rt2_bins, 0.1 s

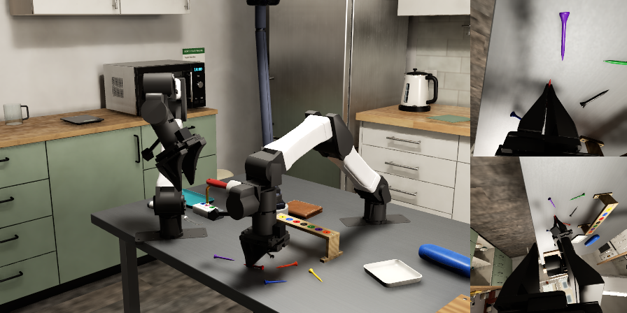R 219 -267 196, 30 45 -84, -70 70 12, 42. L 299 -122 12, 1 1 -100, -75 66 0, 3. Camera 1477 -331 577, -96 15 -24, 15 99 -1

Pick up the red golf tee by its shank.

0 128 128 128 128 128 128 112 128 128 128 128 128 128 255
